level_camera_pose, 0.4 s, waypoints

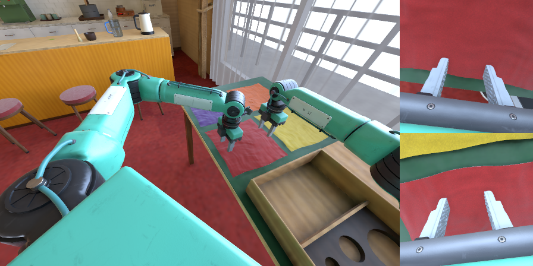R 310 485 489, 0 100 0, 39 0 -92, 50. L 115 490 406, 0 100 0, 39 0 -92, 50. Base. Camera 532, 0 72 69, 100 0 0
R577621372500600500539500408050 L529623351500600500539500408050 B500500500

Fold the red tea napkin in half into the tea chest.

R578629372500600500540500408050 L528630351500600500539500408050
